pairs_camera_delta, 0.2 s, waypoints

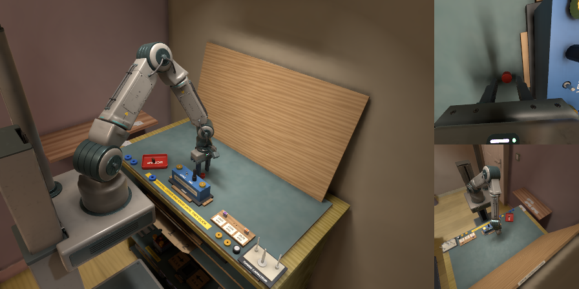R -65 119 1313, -7 82 57, -76 33 -57, 38. Base. Camera 1700, 7 -83 -56

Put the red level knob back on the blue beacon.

position x=-1 y=+13 z=+9 rotation rx=+0.0 ry=+0.1 rz=+0.1 | base forward=+0 left=+0 turn_left=+0.0
